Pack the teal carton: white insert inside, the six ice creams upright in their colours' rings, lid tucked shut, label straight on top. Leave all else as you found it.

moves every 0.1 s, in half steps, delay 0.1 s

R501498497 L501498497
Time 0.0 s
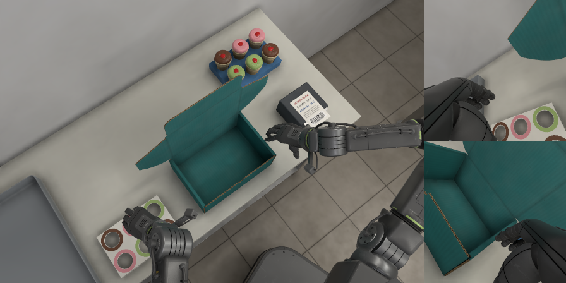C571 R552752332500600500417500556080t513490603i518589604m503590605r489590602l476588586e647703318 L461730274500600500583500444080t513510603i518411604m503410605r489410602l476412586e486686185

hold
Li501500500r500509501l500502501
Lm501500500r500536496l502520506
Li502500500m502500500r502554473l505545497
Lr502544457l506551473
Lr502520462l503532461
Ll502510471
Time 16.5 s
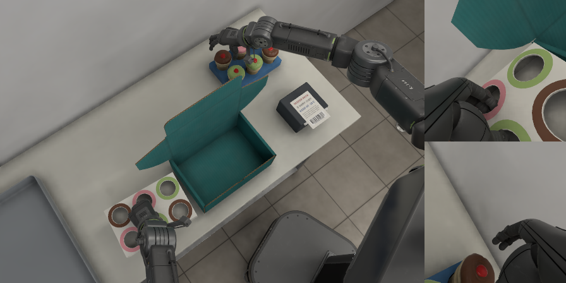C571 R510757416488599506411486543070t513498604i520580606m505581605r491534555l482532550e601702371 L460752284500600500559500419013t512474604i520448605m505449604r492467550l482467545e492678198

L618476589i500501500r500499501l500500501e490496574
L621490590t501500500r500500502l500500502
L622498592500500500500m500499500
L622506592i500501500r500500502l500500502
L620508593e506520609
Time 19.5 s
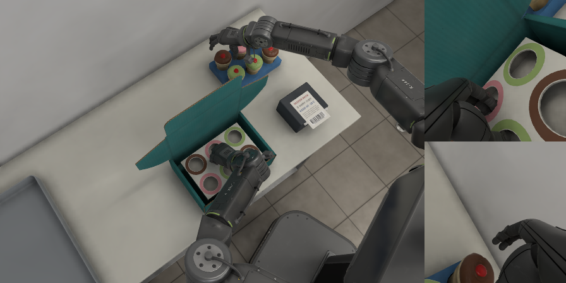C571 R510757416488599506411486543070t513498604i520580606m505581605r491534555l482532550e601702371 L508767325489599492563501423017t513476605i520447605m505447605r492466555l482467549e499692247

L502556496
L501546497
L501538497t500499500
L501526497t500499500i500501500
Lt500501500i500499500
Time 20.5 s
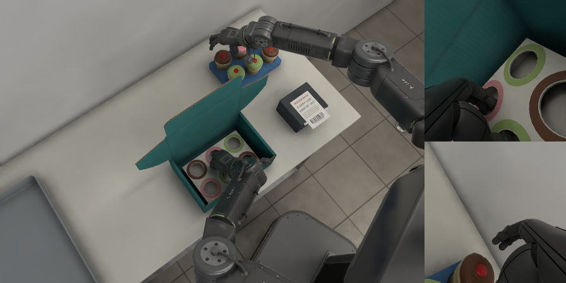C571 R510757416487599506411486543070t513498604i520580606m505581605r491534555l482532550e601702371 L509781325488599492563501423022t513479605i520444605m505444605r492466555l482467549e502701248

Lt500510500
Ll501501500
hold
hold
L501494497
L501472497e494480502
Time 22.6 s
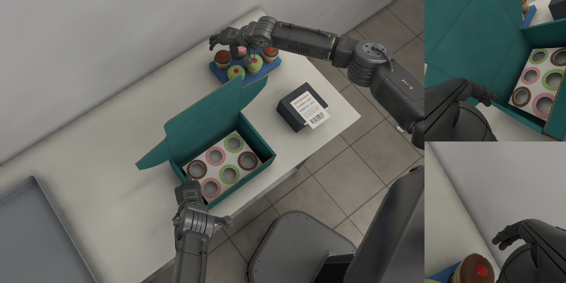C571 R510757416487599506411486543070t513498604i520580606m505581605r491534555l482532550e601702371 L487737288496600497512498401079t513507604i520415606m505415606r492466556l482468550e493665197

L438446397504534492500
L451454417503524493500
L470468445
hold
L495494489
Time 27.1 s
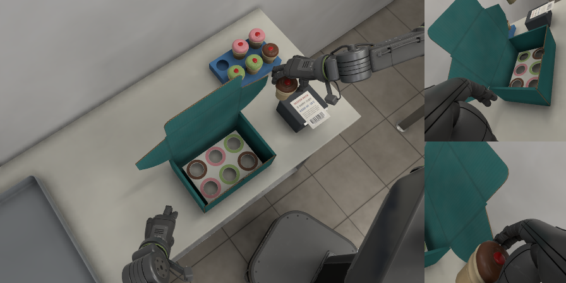C571 R549717362487599506409486540052t513507605i520572606m505572605r492535550l482534545e649682375 L474727268501600500490500400079t513507604i520415606m505415606r492466556l482468550e499669179

R412536391500498500500e345548513
R400540398500496500500e338528503
R394540407e339504493
R389542413e339482483
R387542422e343470471
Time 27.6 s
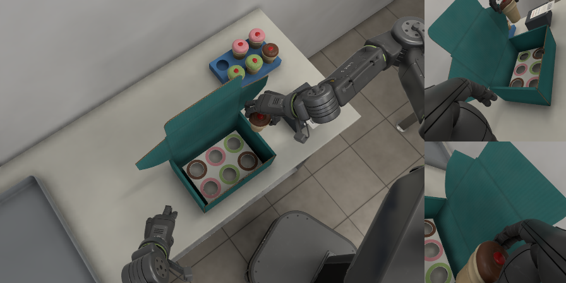C571 R530725341488599505409487538052t513507605i520572606m505572605r492535550l482534545e620689378 L474727268501600500490500400079t513507604i520415606m505415606r492466556l482468550e500668179

R383544429e348458460
R380546436501498502500e361468451
R379550442e369490438
R381554448e385514433
R391562456498498501500e405532434
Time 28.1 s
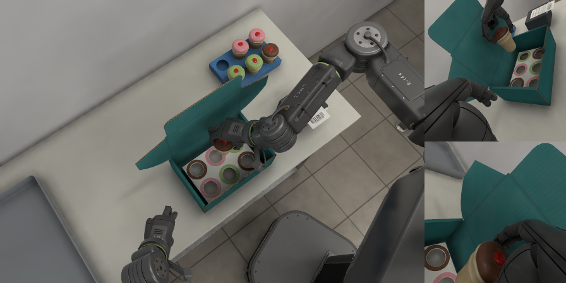C571 R506735328488599506408487537052t513507605i520572606m505572605r492535550l482534545e590684370 L474727268501600500490500400079t513507604i520415606m505415606r492466556l482468550e500668179

R405568463498498501500e419540434
R427574474e447552446
R450582483t501506500i499497500r500500499e464560454
R473582492
R489576498
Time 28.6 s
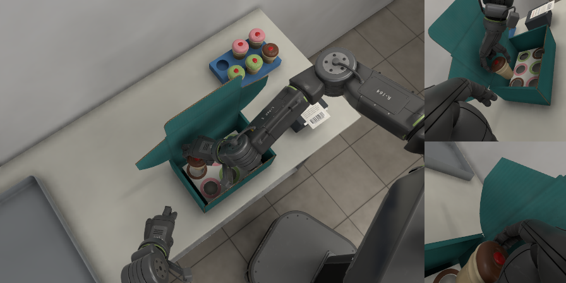C571 R489749321488599505408487536052t513507605i520572606m505572605r492535550l482534545e575691358 L474727268501600500490500400079t513507604i520415606m505415606r492466556l482468550e500668179

R498554501
R504530502
hold
hold
hold
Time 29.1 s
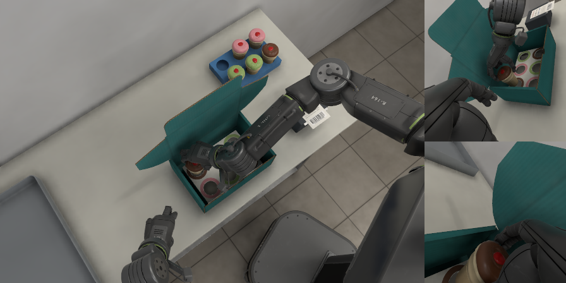C571 R488758321488599505408487536052t513507605i520572606m505572605r492535549l482534545e574698355 L474727268501600500490500400079t513507604i520415606m505415606r492466556l482468550e500669179

hold
hold
hold
R503498505
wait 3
Rt499506500i499498500m501497500
hold
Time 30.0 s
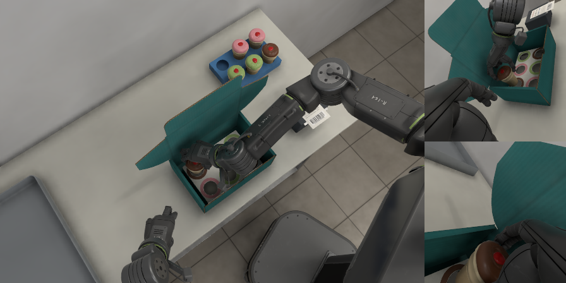C571 R488758321487599505408487536052t513507605i520572606m505572605r492535549l482534545e574698355 L474727268501600500490500400079t513507604i520415606m505415606r492466556l482468550e500669179

hold
R503516501
R503532501
R504544502
R504544502501500502500
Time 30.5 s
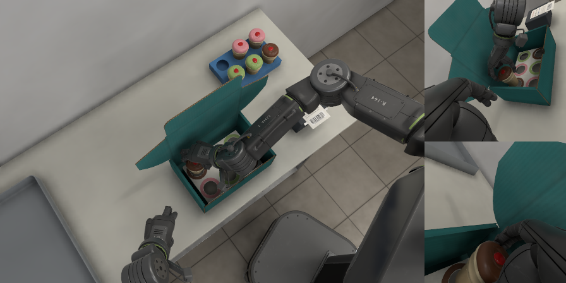C571 R488760321488599505408487536052t513507605i519572606m506572605r492535549l482534545e574699355 L474727268501600500490500400079t513507604i520415606m505415606r492466556l482468550e500669179

R506540501
R504534499t500505500i500498500m500497500
Rt500502500i500499500m500499500e497508492
Rt500499500i500501500m500501500
R503502501t500499500i500502500m500502500
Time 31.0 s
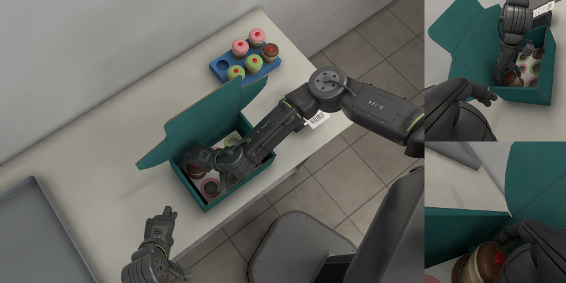C571 R488768321487599505408486536052t513507605i519572606m506572605r492535549l482534545e575704353 L474727268501600500490500400079t513507604i520415606m505415606r492466556l482468550e500669179

Rt500498500i500502500m500502500
Rt500497500i500503500m500503500
Rt500496500i500503500m500503500
Ri500502500m500503500r500500501l500500501
R503494501r500499504l500500502
R503472501
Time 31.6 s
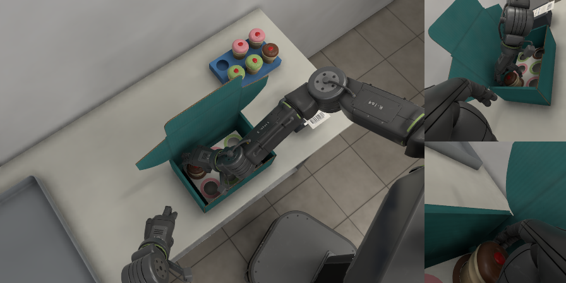C571 R488769321487599505408486536061t513502605i520576606m506577605r492535550l482534545e575704353 L474727268501600500490500400079t513507604i520415606m505415606r492466556l482468550e500668179

R503446501t500498500i500502500m500502500r500499504
R510424501t500498500r500500502l500500501
R522414500t500497500i500503500m500503500r500500502l500500501e506452527
R543406503l500500501
R565404507l500500501
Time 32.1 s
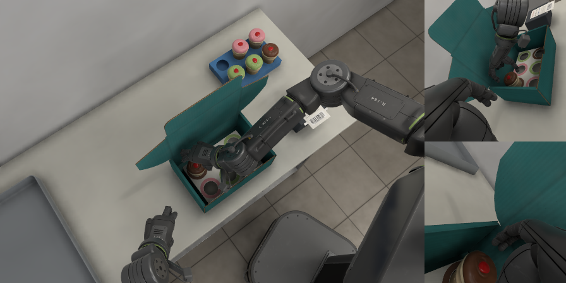C571 R489759321487599505408486536066t512500605i520579606m506579605r492534555l482534548e575699356 L474727268501600500490500400079t513507604i520415606m505415606r492466556l482468550e500668179

R585404512
R602406518499502498500l500499502e565446560
R610408525e569420560
R613410532e574396556
R613412542499502498500e588400552 Le498500504
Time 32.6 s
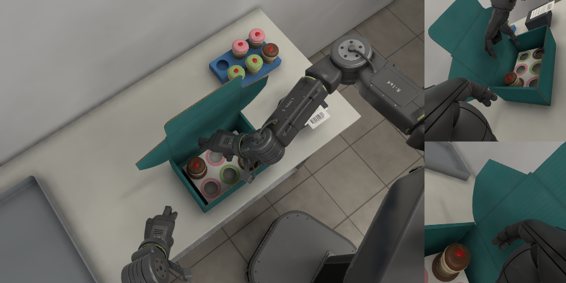C571 R505740324486599505408485537069t512499605i520580606m506581605r492534555l482533550e585688367 L474727268501600500490500400079t513507604i520415606m505415606r492466556l482468550e500669179

R609414554e603418546
R602416566501502497500
R596420578501502497500
R587424591
R576430603500502500500
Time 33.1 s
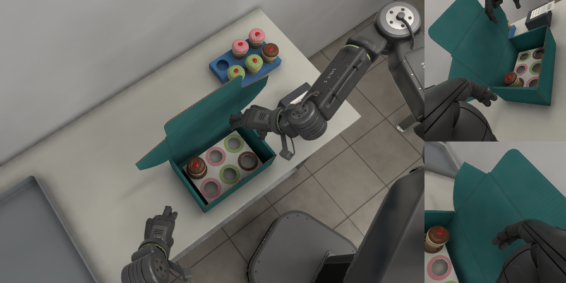C571 R525723335487599506409486538069t512499605i520580606m506581605r492534555l482533550e606672377 L474727268501600500490500400079t513507604i520415606m505415606r492466556l482468550e500669179

R563438615500502500500
R549446623
R534458634500504500500
R522470637
R509482643
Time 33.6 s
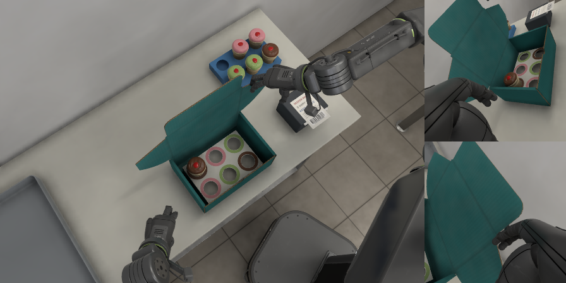C571 R537711357487599505409486539069t512499605i520580606m506581605r492534555l482533550e633670379 L474727268501600500490500400079t513507604i520415606m505415606r492466556l482468550e500669179

R499494643
R492508643
R484520641
R479532637502504499500e472504505
R474544633e454506507
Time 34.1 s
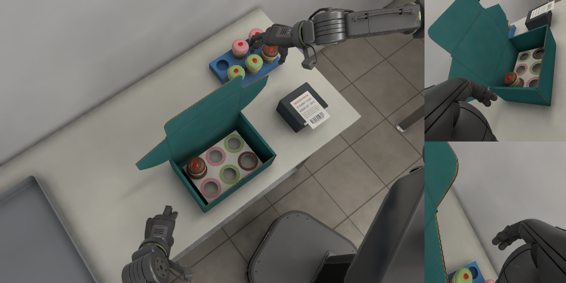C571 R537711386487599505409486540069t512499605i520580606m506581605r492534555l482533550e639672378 L474727268501600500490500400079t513507604i520415606m505415606r492466556l482468550e500669179

R469556627503504501500e442510507
R468568621e432516507
R466582610
R467594602503502501500
R470606588
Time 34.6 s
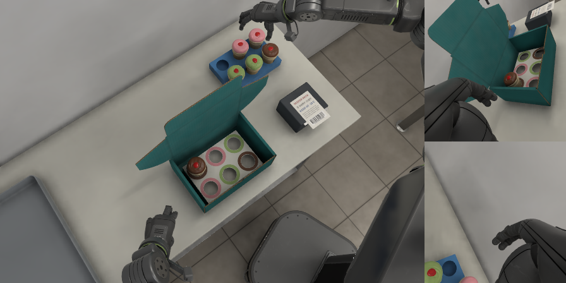C571 R531722411488599505410487541069t512499605i520580606m506581605r492534555l482533550e629674379 L474727268500600500490500400079t513507604i520415606m505415606r492466556l482468550e500669179

R473616574503504501500
R477624556
R484630540
R488618522
R495598511
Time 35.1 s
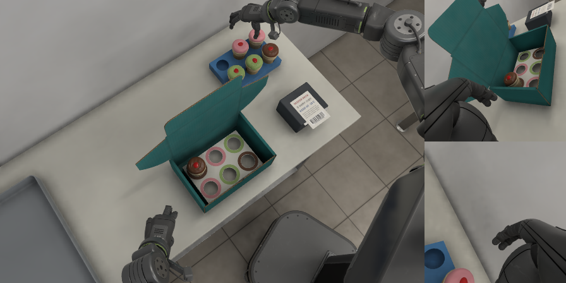C571 R525744426488599506411486543069t512499605i520580606m506581605r492534555l482533550e614685378 L474727268500600500490500400079t513507604i520415606m505415606r492466556l482468550e500669179

R498564501
hold
hold
R502502496500500500500
hold
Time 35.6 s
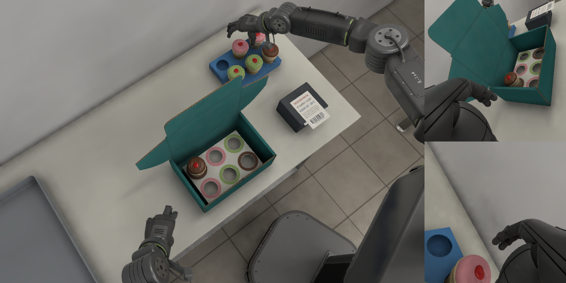C571 R524757428488599506411486543069t512499605i520580606m506581605r492534555l482533550e609693375 L474727268501600500490500400079t513507604i520415606m505415606r492466556l482468550e500669179

hold
hold
R501512494
R503524493
R503536493
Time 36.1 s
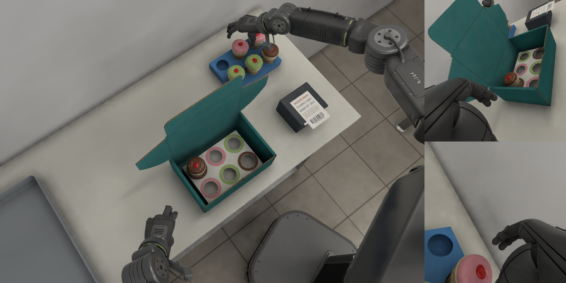C571 R524758428488599506411486543069t512499605i520580606m506581605r492534555l482533550e609693375 L474727268501600500490500400079t513507604i520415606m505415606r492466556l482468550e500669179

R501540494
R502540496
R502536496
R502526496
hold
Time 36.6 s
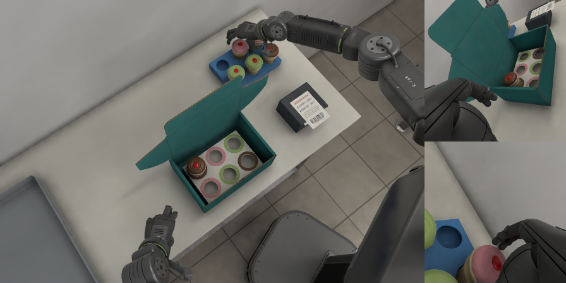C571 R524766427488599506411486543069t512499605i520580606m506581605r492534555l482533550e606698373 L474727268501600500490500400079t513507604i520415606m505415606r492466556l482468550e500669179

hold
Rt500502500i500499500m500498500
Rt500508500i500493500m500492500
Rt500511500i500489500m500488500
Rt500510500i500490500m500490500
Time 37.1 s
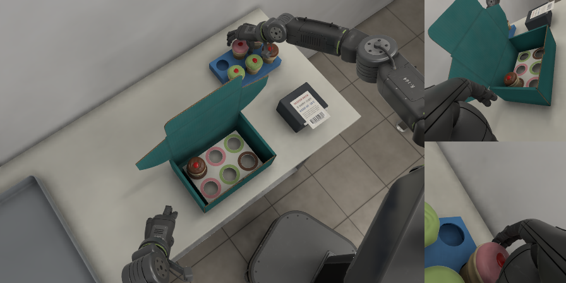C571 R524767427488599506411486543060t513503605i520575606m506576606r492534555l482533550e605700373 L474727268501600500490500400079t513507604i520415606m505415606r492466556l482468550e500669179

Rt500504500i500499500m500498500r500500499l501500499
Rt500505500r500500498l501500498
R503492498t500507500i500499500m500498500r500500497
R502470499t500506500l500500498e504476507
R503440498i500497500m499496499r500500498l500500498
R507414496i500497500r500500498l500500498
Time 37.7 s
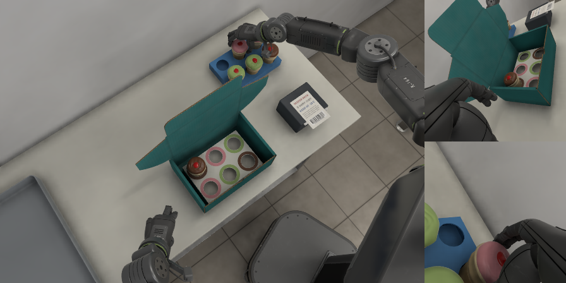C571 R524766428488599506411486543051t512508605i520572606m506572606r492534553l482533548e605699373 L474727268501600500490500400079t513507604i520415606m505415606r492466556l482468550e500669179

R512398489
R528392477r500501498l500501498
R545390463
R565394442498498501500
R581402426
